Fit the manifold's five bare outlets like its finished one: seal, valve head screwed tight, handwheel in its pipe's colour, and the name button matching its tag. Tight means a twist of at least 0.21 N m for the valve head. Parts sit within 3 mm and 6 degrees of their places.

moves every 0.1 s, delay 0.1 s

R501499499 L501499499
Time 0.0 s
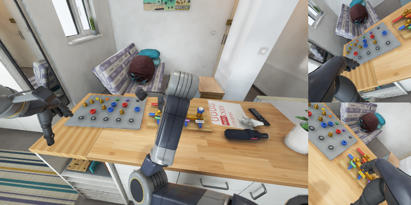C536 R510586344500600500487500599096t515488623i521606624m504606625r487607622l472604602e496599285 L424572317500600500513500401096t515512623i521394624m504394625r487393622l472396602e379575264 E492536

R501497499 L501496499
R502490499e500491500 L502490499e500491500
R502482499e500482500 L502482499e500483500
R502476499e500478501 L502476498e500478501
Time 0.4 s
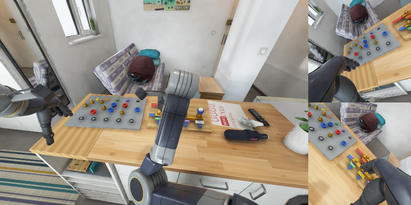C536 R510585344500600500487500599096t515488623i521606624m504606625r487607622l472604602e496599285 L424572317500600500513500401096t515512623i521394624m504394625r487393622l472396602e379575264 E492536

R501475498e500476502 L502474498e500477502
R501476499e500477501 L501476499e500478501
R501481499e501481499 L501481499e500481499
R502487499e501487497 L501487499e500487498
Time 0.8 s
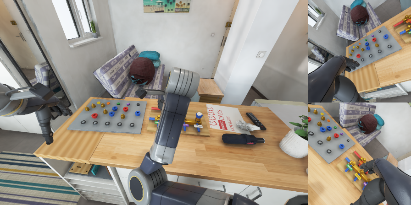C536 R510585344500600500487500599096t515488623i521606624m504606625r487607622l472604602e496598285 L424571317500600500513500401096t515512623i521394624m504394625r487393622l472396602e379575265 E492536

hold
R501499499
hold
hold
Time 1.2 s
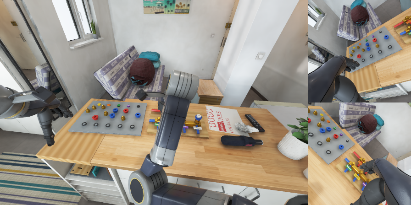C536 R510586344500600500487500599096t515488623i521606624m504606625r487607622l472604602e496599284 L424572317500600500513500401096t515512623i521394624m504394625r487393622l472396602e379576264 E492536

hold
E496501
E477507
E446517
E414527
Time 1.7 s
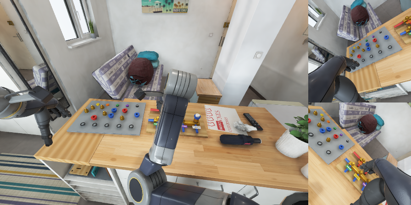C537 R504585344500600500482500598096t515488623i521606624m504606625r487607622l472604602e493599284 L420572313500600500518500402096t515512623i521394624m504394625r487393622l472396602e377575258 E489537

E393534
E391534
E407529
E439519
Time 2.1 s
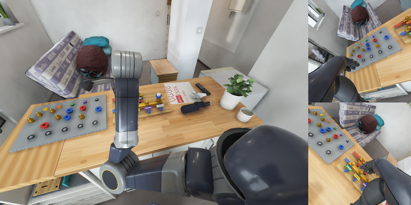C545 R454583336500600500442500581096t515488623i521606624m504606625r487607622l472604602e470596278 L391569272500600500558500419096t515512623i521394624m504394625r487393622l472396602e377572204 E464545

hold
hold
hold
hold
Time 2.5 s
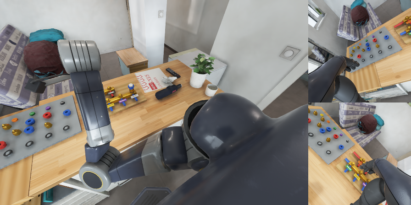C548 R438582328500600500430500571096t515488623i521606624m504606625r487607622l472604602e463595273 L386568255500600500570500429096t515512623i521394624m504394625r487393622l472396602e382571186 E455548

hold
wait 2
B503502506
B509507517
B517513531
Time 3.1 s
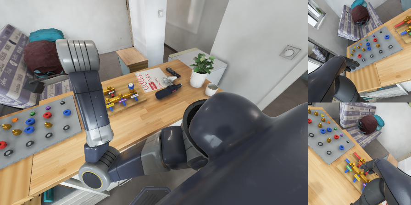C548 R438581328500600500430500571096t515488623i521606624m504606625r487607622l472604602e461595273 L386568255500600500570500429096t515512623i521394624m504394625r487393622l472396602e381571186 E455548

B524519544
B530523555
B534527564
B536530569
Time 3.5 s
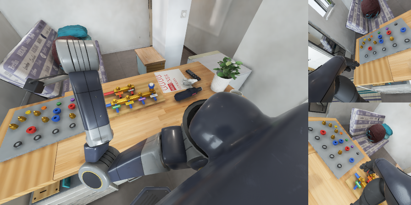C548 R438582329500600500430500571096t515488623i521606624m504606625r487607622l472604602e463595273 L386568255500600500570500429096t515512623i521394624m504394625r487393622l472396602e382571185 E455548

B537531571
B536530570
B534528567
B531525560
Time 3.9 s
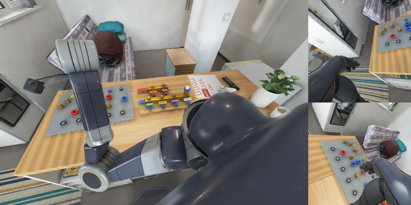C548 R438582328500600500430500571096t515488623i521606624m504606625r487607622l472604602e464595273 L386568255501600500570500429096t515512623i521394624m504394625r487393622l472396602e383571185 E455548

B527521551
B521516539
B514511526
B506505512
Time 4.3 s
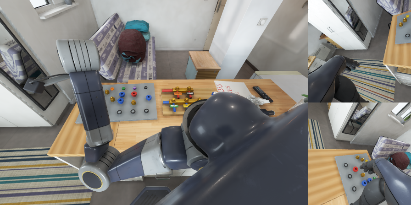C548 R439582328501600500430501571096t515488623i521606624m504606625r487607622l472604602e465595273 L387568255501600500570500429096t515512623i521394624m504394625r487393622l472396602e384571186 E455548

hold
hold
hold
hold
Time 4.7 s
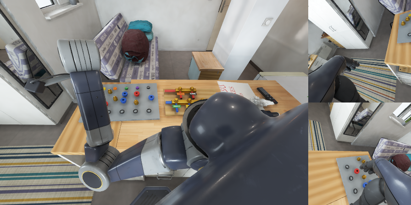C548 R438581328500600500430500571096t515488623i521606624m504606625r487607622l472604602e462595273 L386568255500600500570500429096t515512623i521394624m504394625r487393622l472396602e381571186 E455548

hold
hold
hold
hold
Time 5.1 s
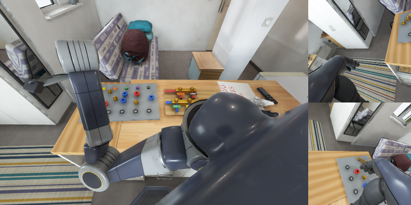C548 R438582328500600500430500571096t515488623i521606624m504606625r487607622l472604602e464595273 L386568255501600500570500429096t515512623i521394624m504394625r487393622l472396602e383571186 E455548

hold
hold
hold
Ri501500500m501500500r500484501l500495502
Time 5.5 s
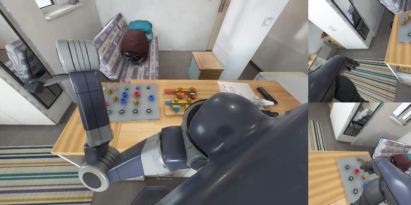C548 R438582328500600500430500571096t515488623i521606624m504606625r487607622l472604602e463595273 L386568255500600500570500429096t515512623i521394624m504394625r487393622l472396602e382571186 E455548

Ri502500500r500456492l502471507
Ri502500500m502500500r502438465l506442491
Rr503452448l507441463
Rr502478457l505467455
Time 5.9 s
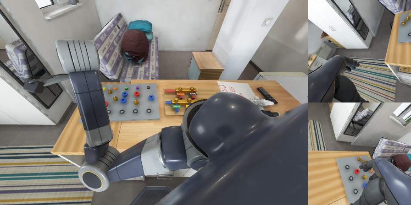C548 R438582328500600500430500571096t515488623i523606624m506606625r489543590l478546594e463595273 L386568255500600500570500429096t515512623i521394624m504394625r487393622l472396602e382571186 E455548

Rl501493467
Rr500500495l500500489
Rt500502501i501496501m500498500r500501496l500500495
R498498504t500511501i501486501m500489500e497495498 L501504499
